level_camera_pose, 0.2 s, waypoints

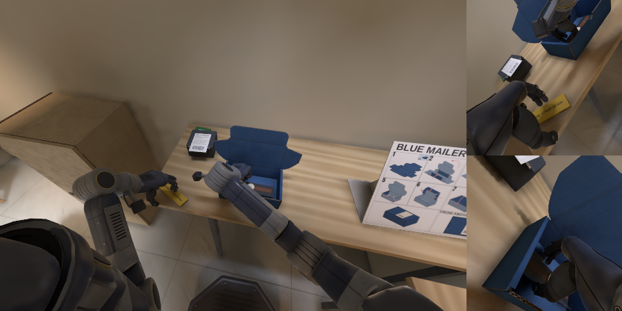R 30 602 376, 27 96 -5, 21 0 98, 42, tips 16 18 124, 24 75 125, 6 75 125, -10 43 56, -22 42 51. L -242 563 304, 0 100 0, -60 0 -80, 58, tips 15 -10 124, 24 -83 126, 7 -83 125, -10 -40 66, -21 -39 60. Base. Camera 630, 0 75 66, 100 0 0
R507651344527596495521500598042t500500500i500500500m500500500r500500500l500500500 L440641326500600500440500420058t500500500i500500500m500500500r500500500l500500500 B500500500

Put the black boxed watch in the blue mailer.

R508652344527596495521500598027t501525494i499488498m500487496r500499500l500500501 Lm500501500
